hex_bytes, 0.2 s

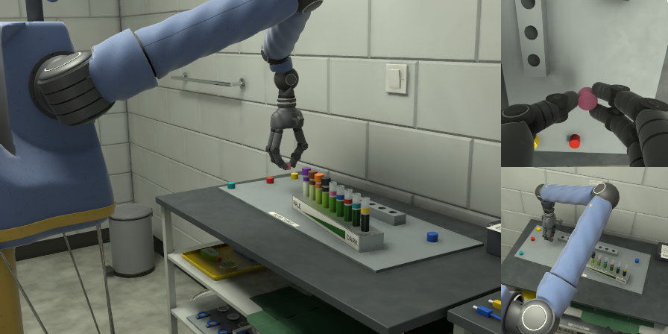R 108 410 1857, 0 100 0, -90 1 -43, 13, tips 0 -18 176, 15 18 178, -15 17 177. Camera 523, -1 22 97, 100 3 0

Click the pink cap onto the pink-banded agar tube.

A4485D7248027FE82CFFF80080E7F9800800800800800800
